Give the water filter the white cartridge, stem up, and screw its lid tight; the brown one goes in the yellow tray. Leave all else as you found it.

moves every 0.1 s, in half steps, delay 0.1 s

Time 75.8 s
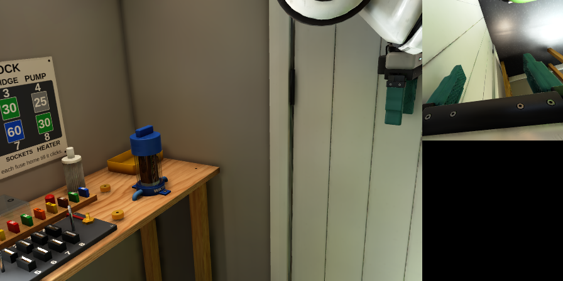C517 R594550435500600500439500421094e621523359

hold
R500494500
R500480500e500480500
R500462500e500462500
R500452500e500452500
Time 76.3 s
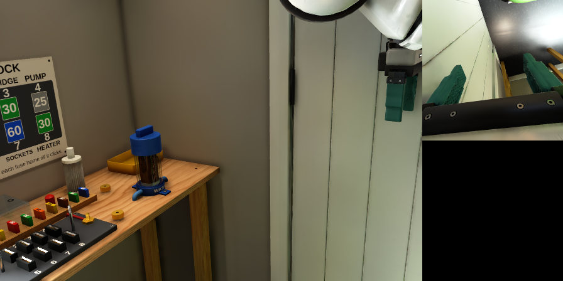C517 R594545435500600500439500421094e621519360

R500454500e500454500
R500458500e499458498
R500472500e499472498
hold
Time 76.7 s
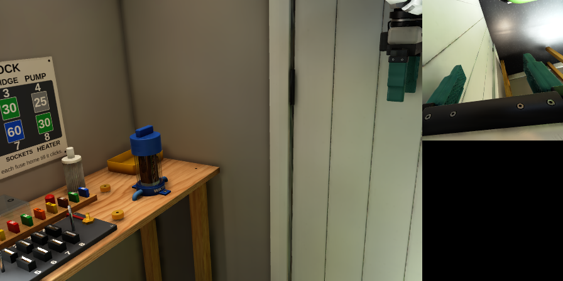C517 R594537435500600500439500421094e621510359

hold
R500500500
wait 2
B501500500
B505501502
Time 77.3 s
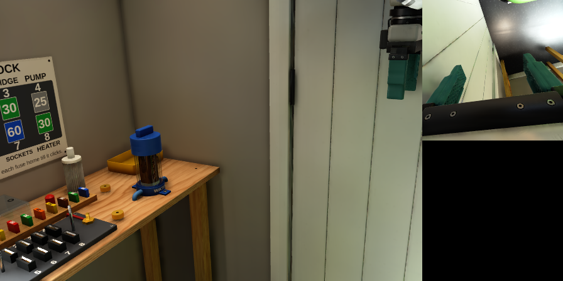C517 R594537435500600500439500421094e621510360

B512503505
B519505507
B525507508
B530508510
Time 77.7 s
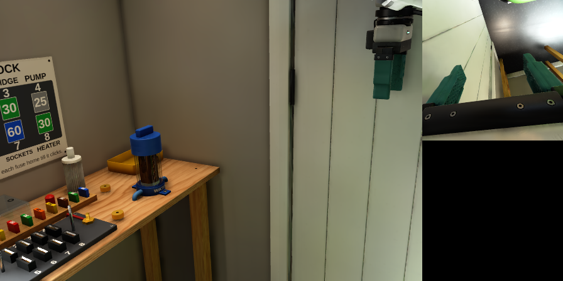C517 R585537438500600500441500419094e613510363

B534509513
B539510515
B542511515
B544512516
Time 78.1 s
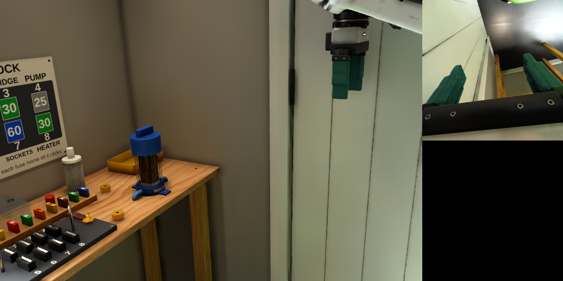C517 R564537444500600500444500417094e595510370

B546512517
B546512517
B546512516
B544512516
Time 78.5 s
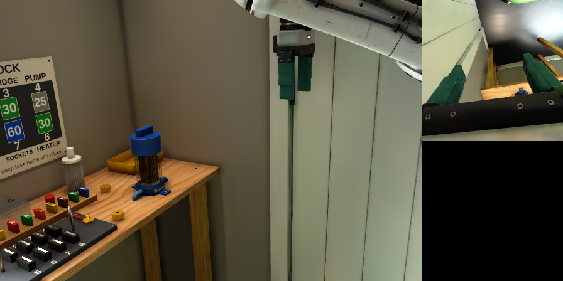C517 R538537449500600500449500414094e573510377

B541511515
B538510514
B534509512
B529507510
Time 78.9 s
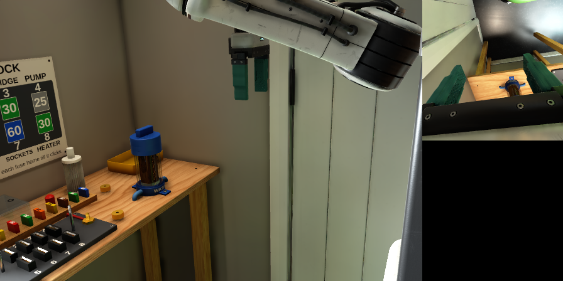C517 R516537453500600500452500412094e554510383

B523506508
B516504506
B510503504
hold
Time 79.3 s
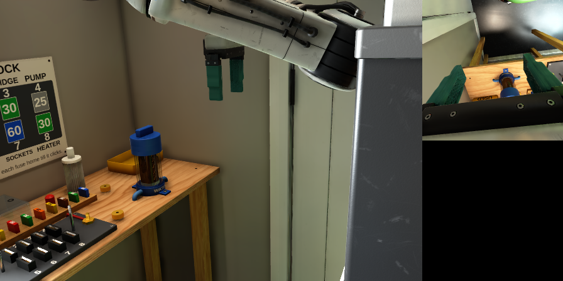C517 R506537454500600500454500411094e546510385

hold
hold
hold
R497500500
R488504505500504500500
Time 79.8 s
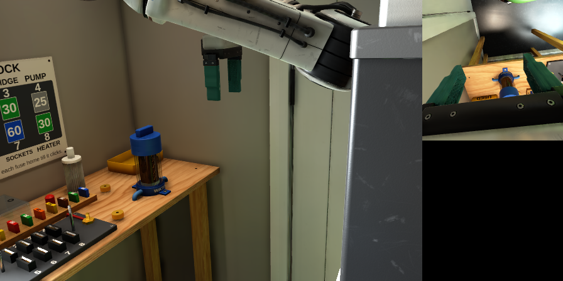C517 R506537454500600500454500411094e546510385

R472508511500508500500
R450516522500514500500
R431522527500518500500
R416528535500522500500
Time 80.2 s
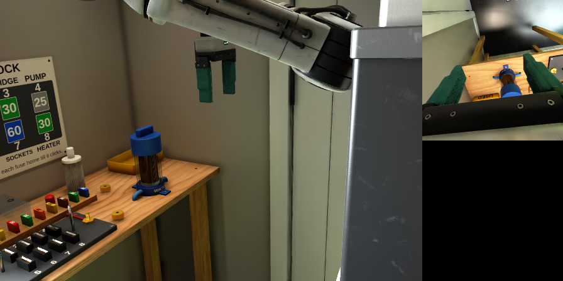C517 R499539457500600500448500415094e544512393

R411530537500524500500
R409530538500526500500e461530581
R408530537500526500500e454532579
R408530537501524502500
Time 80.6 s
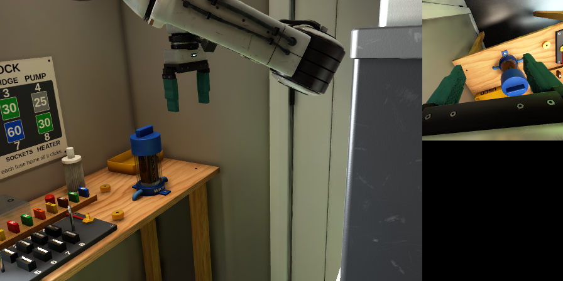C517 R478546466500600499432500427094e536518410

R411530537501524502500
R416526535500524500500
R425524530500520500500
R444518521501514502500
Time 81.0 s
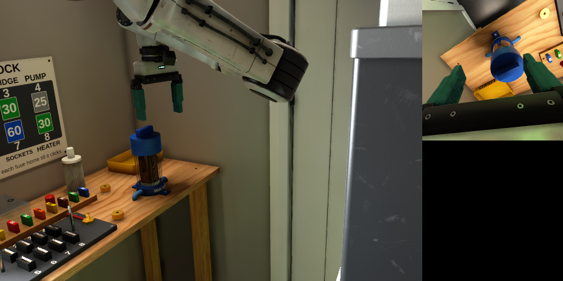C517 R462552472500600499422500438094e525522424

R465512514501510502500
R482504507
hold
hold
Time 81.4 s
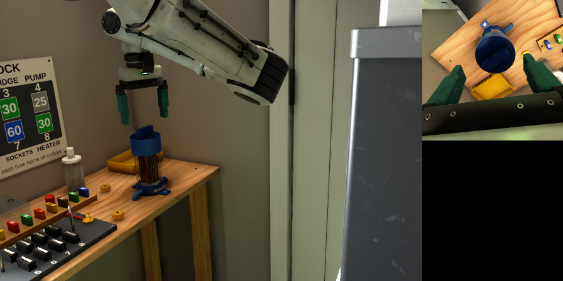C517 R456554475500600500418499443094e522523427

hold
R499514498
R497532497
R496550495
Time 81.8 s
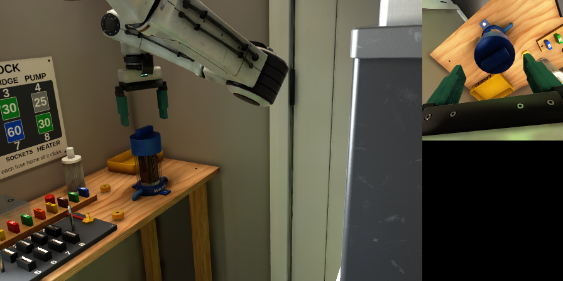C517 R455558474499600500418499443094e521525426

R496560495
R497554497
R499538498
R500520500
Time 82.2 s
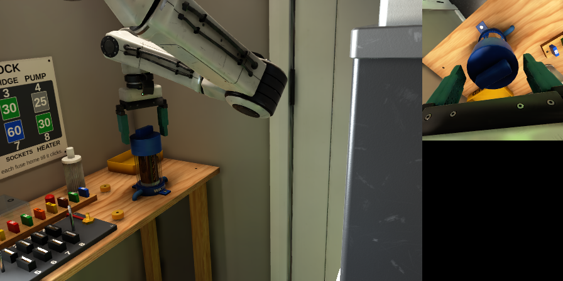C517 R455567474500600500418499443094e520529422

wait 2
R500498500500500500460
R500498500500500500460
R500498500500500500460
hold
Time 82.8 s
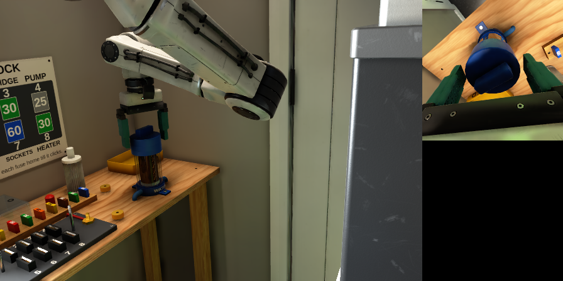C517 R455568474499600500418499443089e520529422

R500500500500500500460
R500500500502500499460
R500500500502500499490
R500500500500500500490
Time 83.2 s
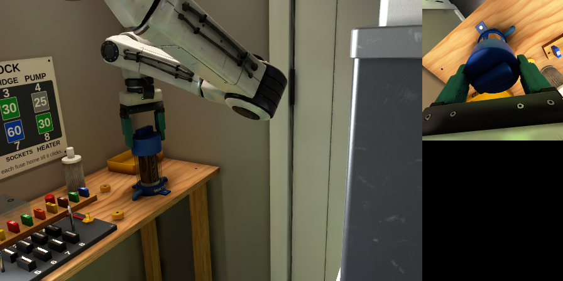C517 R455568474499600500418499443076e520529422

R500500500500500500490
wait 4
R500500500502484499500
R500500500502464499500
R500500500502430499500
R500500500502400499500
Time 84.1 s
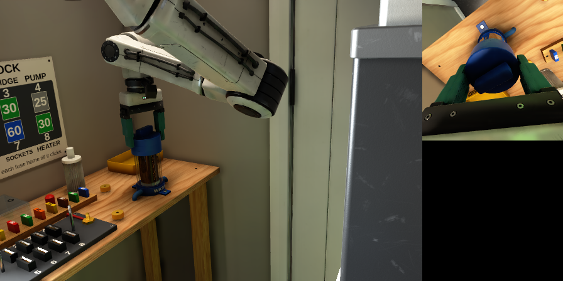C517 R455568474499600500429499430076e522526423

R500500500502384499500e513474510
R500500500502382499500e505490503
R500500500502384499500e500500500
R500500500502386499500e497508497
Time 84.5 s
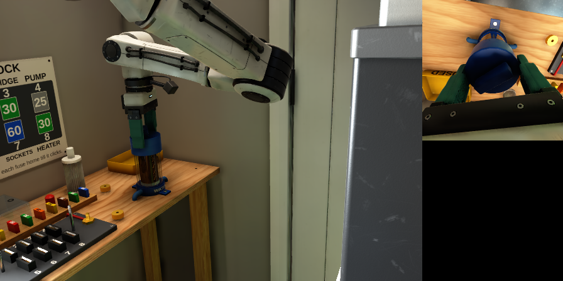C517 R455568474500600499501499400076e524521425

R500500500500386500500e499504498
R500500500500384500500e502500499
R500500500501384502500e502500499
R500500500501384502500e503496500
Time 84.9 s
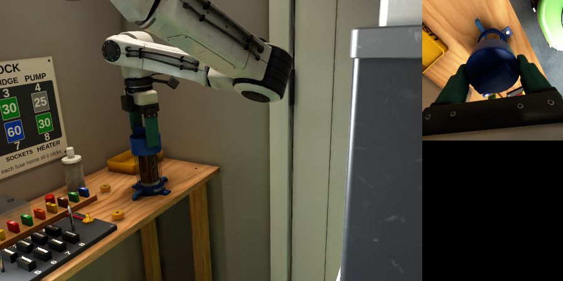C517 R455568474500600499574499433076e524522425

R500500500500384500500e502502499
R500500500501384502500e502498499
R500500500501384502500e500502497
R500500500500388500500e496510495
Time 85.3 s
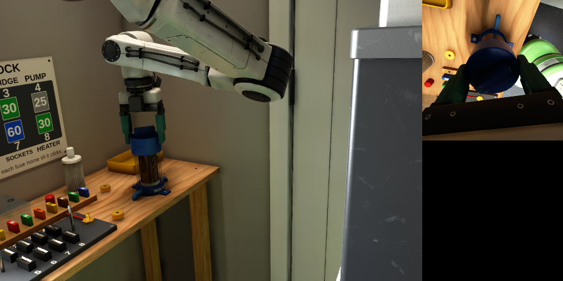C517 R455568474501600500600499509076e525521425

R500500500500404500500e497506497
R500500500500428500518
R500500500500460500500
hold
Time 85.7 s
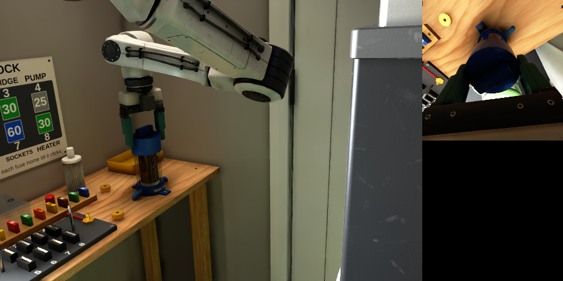C517 R455568474500600500576499565076e525520426

R500500500500498500500
hold
hold
R500500500500504500500
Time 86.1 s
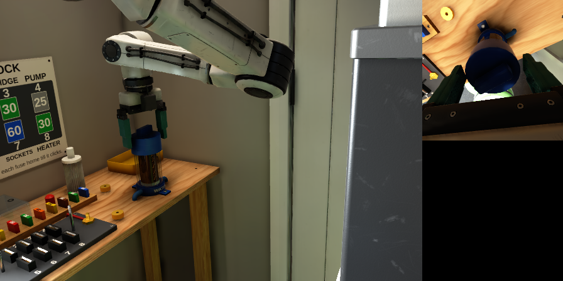C517 R455568474500600500574500567094e525520426

R500500500500524500500
R500500500500550500500
R500498500500578500500e481540484
R500498500500598500500
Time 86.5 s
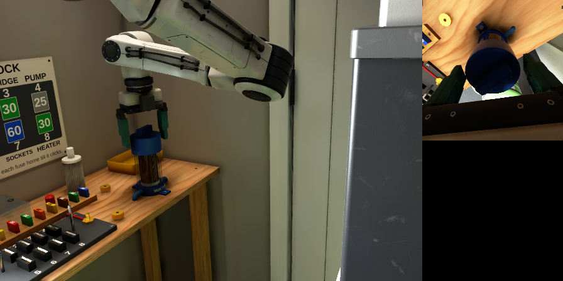C517 R455568474500600500588500548094e523524424

R500500500500608500500
R500500500500610500500e484526490
R500500500500612500500e496508498
R500500500500612500500e501500502
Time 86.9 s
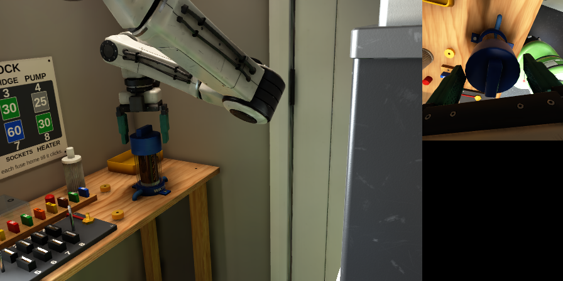C517 R455568474500600500596500473094e519531422

R500500500500610500500e500498500
R500498500500610500500e500498500
R500500500500612500500e500500500
R500500500500612500500e501500502
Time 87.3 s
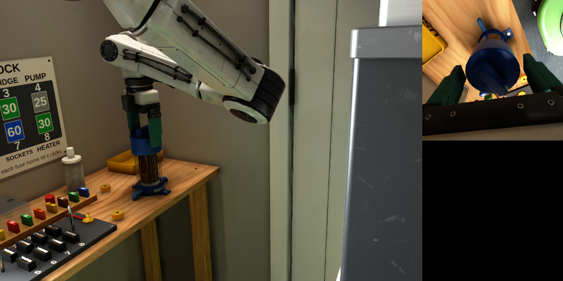C517 R455568474500600500548500412094e519531422

R500498500500610500500e501498502
R500498500500610500500e500498500
R500500500500610500500e500498500
R502500499500612500500e500500500
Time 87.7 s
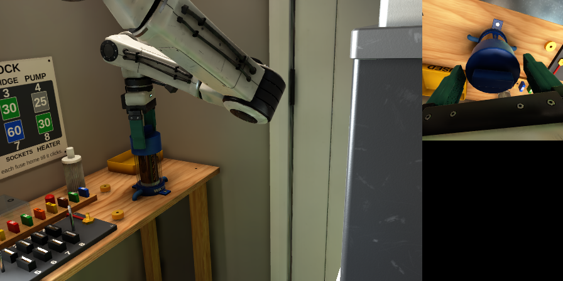C517 R455568474500600500471500404094e519530422

R502500499500612500500e496508498
R500500500500612500500e499502498
R500500500500610500500e501496502
R500500500500610500500e499502498
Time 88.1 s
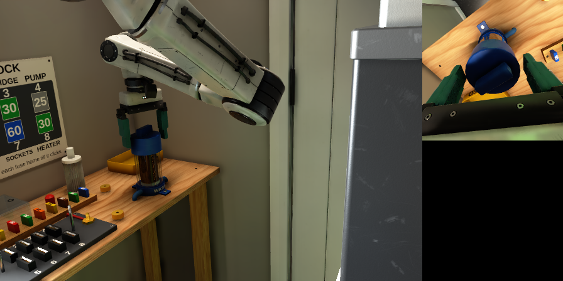C517 R455568474500600500411500454094e519531422

R499500498500610500500e500502500
R500498500500612500500e504496502
R500498500500612500500e500500500
R500500500500610500500e499502498
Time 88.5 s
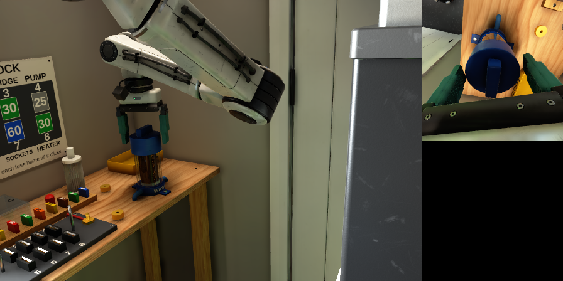C517 R455568474500600500405500531094e519531422

R500500500500610500500e503496500
R500500500501612502500e500502497
R500500500501612502500e500502497
R500500500500608500500e490514495
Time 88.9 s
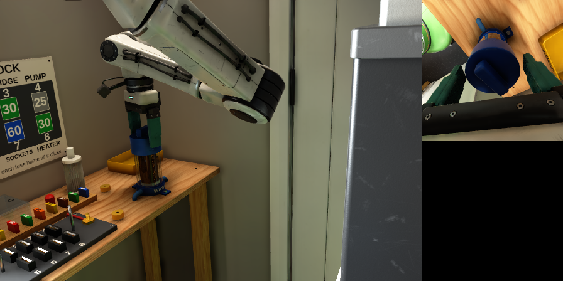C517 R455568474500600500456500590094e519531421

R500498500500590500500
R499500498500568500500
R500500500500538500500
R501500502500514500500
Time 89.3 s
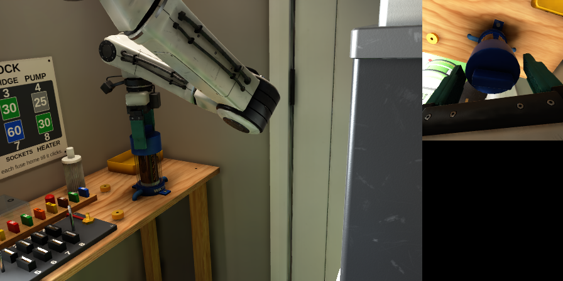C517 R455568474500600500513500599094e515536419

hold
R502500499500500500460
R500500500500500500460
R499498498500500500460
hold
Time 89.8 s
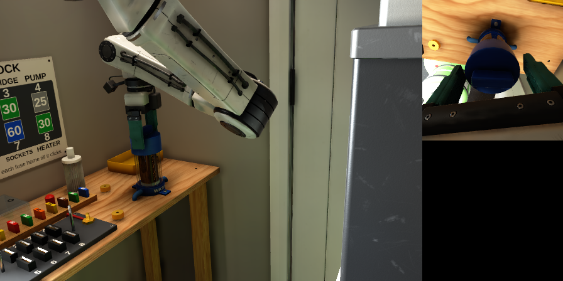C517 R455568474500600500516500599094e515537419

hold
R500500500500500500460
R500500500500500500460
R500500500500500500490
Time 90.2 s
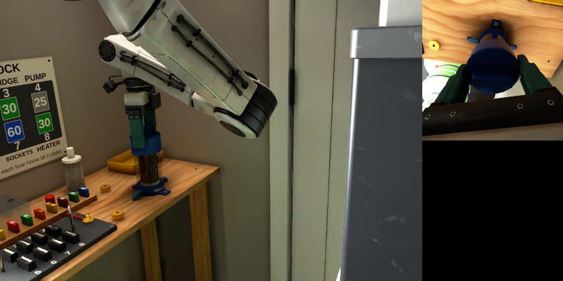C517 R455568474500600500516500599076e515537419

R500500500500500500490
R500500500500500500490
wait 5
R500500500500476500500e514484507
R500500500500448500500
R500500500500420500500
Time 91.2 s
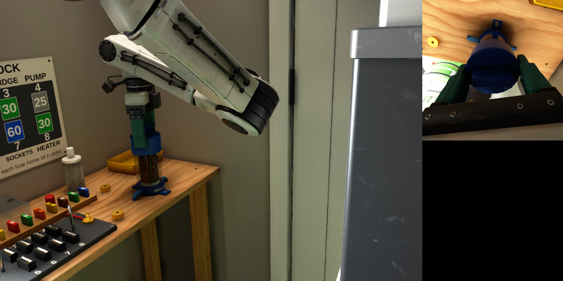C517 R455568474500600500492500600076e517534421

R500500500500400500500
R500498500500390500500
R500498500500390500500
R500498500500390500500e515472511
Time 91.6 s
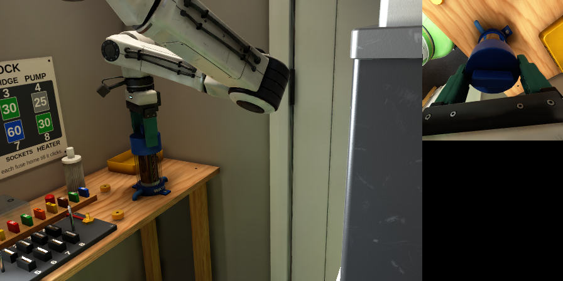C517 R455568474500600500431500573076e523524424

R500498500500388500500e503494503
R500498500500388500500e501496502
R500498500500390500500e499500498
R500498500500390500500e500498500
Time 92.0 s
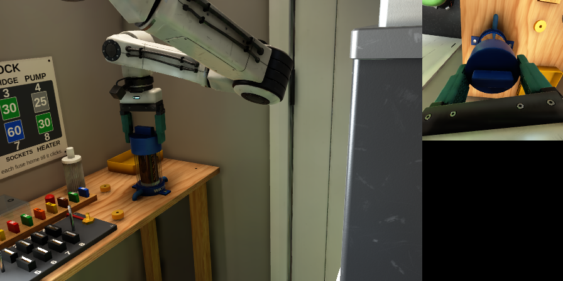C517 R455568474500600500400500502076e524523425

R500498500500388500500e500500500
R500498500500388500500e500502500
R500498500500390500500e501498502
R500498500500390500500e500502500
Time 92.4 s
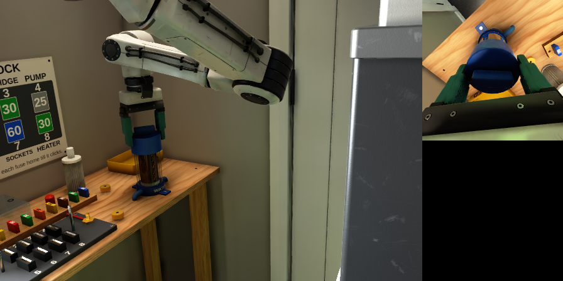C517 R455568474500600500429500430076e524522425

R500498500500388500500e501498502
R500496500500388500500e500500500
R500496500500388500500e500500500
R500496500500390500500e501496502
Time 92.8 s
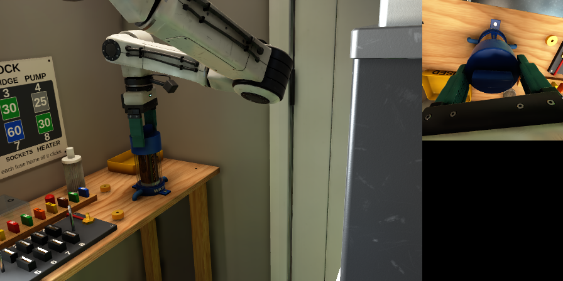C517 R455568474500600500500500400076e524523425

R500496500500390500500e500500500
R500496500500388500500e501498502
R500496500500388500500e500500500
R500496500500388500500e500500500
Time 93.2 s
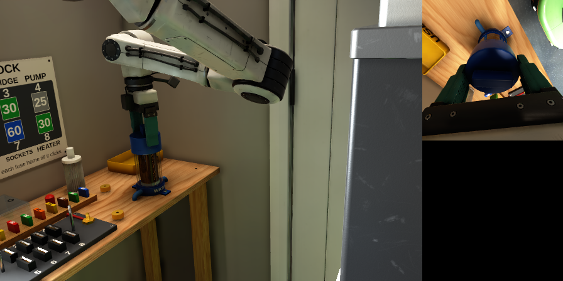C517 R455567474500600500572500430076e524522425

R500496500500390500500e501496502
R500496500500390500500e500502500
R500496500500388500500e501498502
R500496500500388500500e500498500
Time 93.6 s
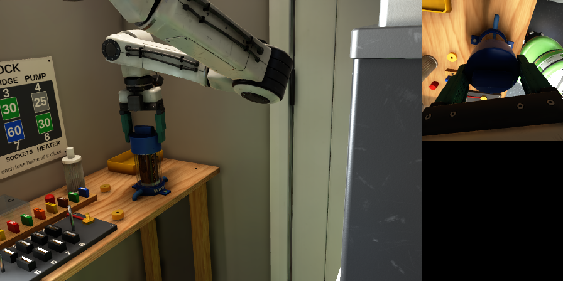C517 R455567474500600500600500502076e524522425

R500496500500392500500e500500500
R500496500500410500500e499504498
R500496500500430500500
R500496500500460500500
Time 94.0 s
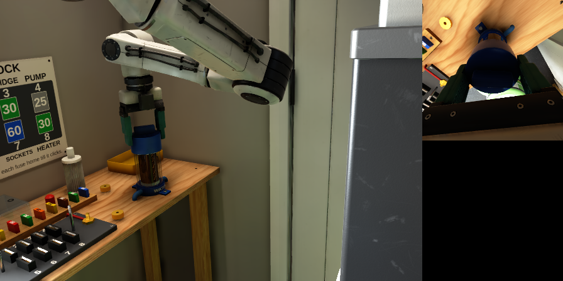C517 R455567474500600500578500563076e524522425

hold
hold
hold
R500500500
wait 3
R500500500500500500518
hold
hold
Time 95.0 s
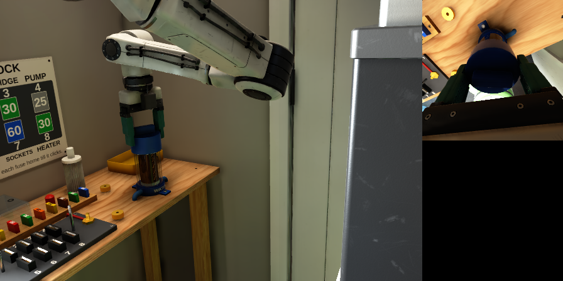C517 R455567474500600500574500567076e525521425

hold
hold
hold
R500498500500510500500
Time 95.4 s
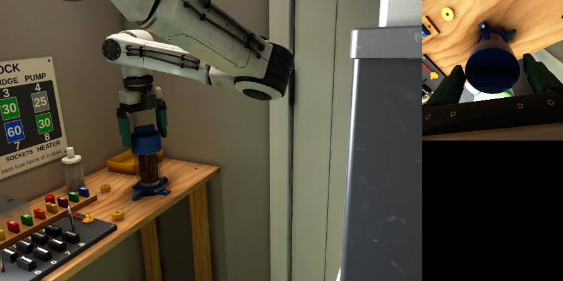C517 R455567474500600500574500567094e525521425

R500496500500532500500
R500496500500558500500
R499498498500584500500e479542484
R502500499500602500500
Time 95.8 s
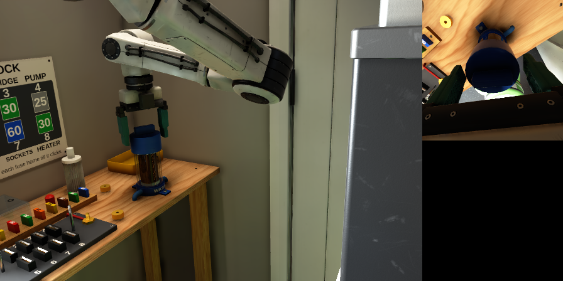C517 R455567474500600500590500543094e522526424

R500500500500610500500e482530489
R500500500500612500500e490514495
R500500500500612500500e497504500
R500500500500610500500e498502501
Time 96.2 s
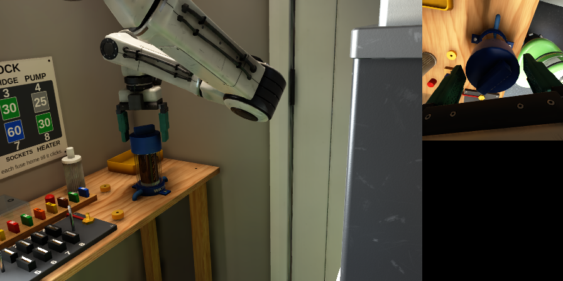C517 R455567474500600500594500467094e519530422

R500500500500610500500e498500501
R500498500500610500500e501498502
R502500499500612500500e501498502
R500500500500612500500e500498500
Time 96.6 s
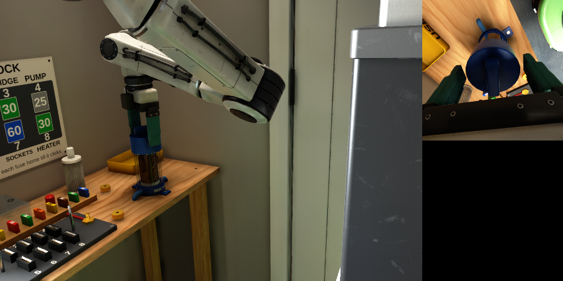C517 R455567474500600500533500406094e520530422

R500500500500610500500e501496502
R500500500500610500500e501498502
R500500500498610501500e496506498
R499498498498612501500e497502500
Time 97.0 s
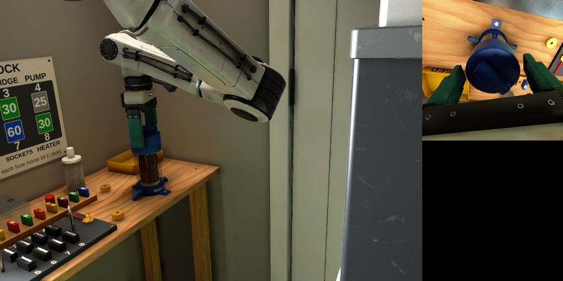C517 R455567474500600500465500406094e519531422

R500500500500612500500e504496502
R500500500500610500500e500502500
R500500500500610500500e500500500
R500500500500612500500e496504498
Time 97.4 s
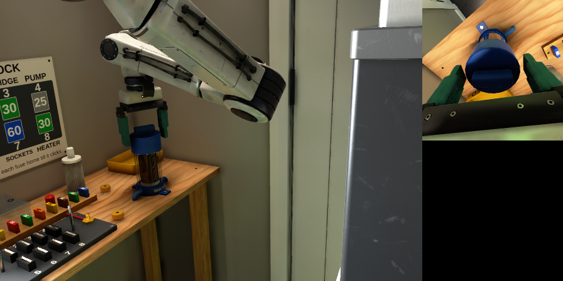C517 R455567474500600500409500459094e519531422

R502500499500612500500e499502498
R500500500500610500500e503496500
R500500500500610500500e500500500
R500500500500612500500e499502498
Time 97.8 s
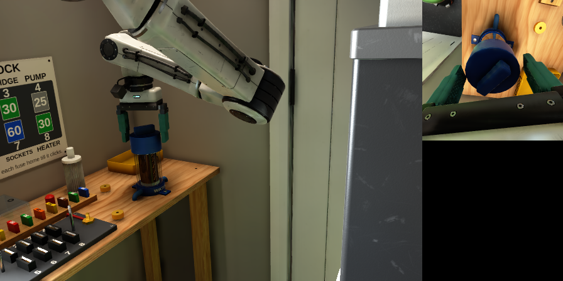C517 R455567474500600500411500545094e519531422

R499500498500612500500e504496502
R500498500500610500500e496506498
R500500500500610500500e495508497
R500500500500604500500e491516492
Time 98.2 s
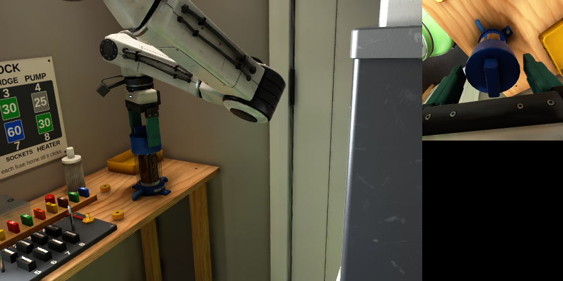C517 R455567474500600500461500592094e519532422

R500500500500586500500
R500500500500560500500
R500500500500530500500
hold
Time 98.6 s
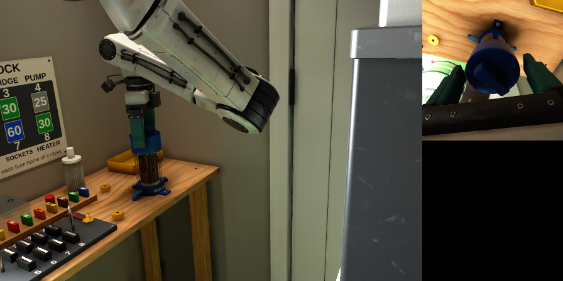C517 R455567474500600500515500599094e515536420

hold
R500500500500500500460
R500500500500500500460
R500500500500500500460
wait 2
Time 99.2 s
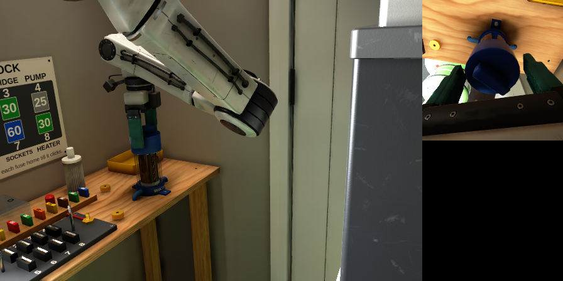C517 R455567474500600500516500599089e515536420

R500498500500500500460
R500498500500500500490
R500498500500500500490
R500498500500490500490
